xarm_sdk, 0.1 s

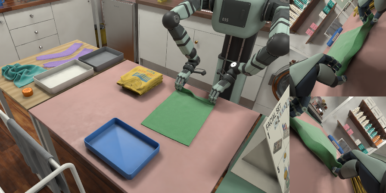R 411 -111 821, 49 2 -87, 87 5 49, 0, tips 13 36 103, 17 48 105, 3 49 104, -10 44 103. L 391 80 822, 25 -5 -97, -95 16 -25, 26, tips 13 -21 104, 18 -59 105, 3 -59 105, -10 -59 102. Base. Camera 1349 393 1534, -62 -51 -59, -63 77 0
right.set_servo_cartesian([411.0, -110.7, 820.5, 150.3, 0.3, 93.2])
right.set_gripper_position(1)
right.move_thumb(12.8, 35.7, 102.7)
right.move_index(17.3, 48.3, 105.1)
right.move_middle(3.2, 48.6, 104.0)
right.move_ring(-10.4, 43.7, 102.5)
left.set_servo_cartesian([390.6, 80.3, 822.3, -165.6, -0.3, -99.6])
left.set_gripper_position(269)
left.move_thumb(12.5, -20.5, 104.2)
left.move_index(17.8, -58.6, 104.9)
left.move_middle(3.1, -58.8, 104.8)
left.move_ring(-10.3, -59.1, 102.5)
base.move(0.0, 0.0, 0.0)

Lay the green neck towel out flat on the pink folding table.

right.set_servo_cartesian([410.9, -110.4, 820.4, 150.3, 0.3, 93.3])
right.set_gripper_position(0)
right.move_thumb(14.3, 43.8, 99.7)
right.move_index(16.9, 40.5, 102.0)
right.move_middle(3.3, 46.7, 103.2)
right.move_ring(-10.4, 43.7, 102.6)
left.set_servo_cartesian([389.9, 80.9, 830.8, -166.7, -0.8, -99.6])
left.set_gripper_position(318)
left.move_thumb(12.6, -17.7, 104.2)
left.move_index(17.8, -60.4, 104.9)
left.move_middle(3.1, -60.6, 104.8)
left.move_ring(-10.3, -60.9, 102.5)
base.move(0.2, -0.1, 0.0)
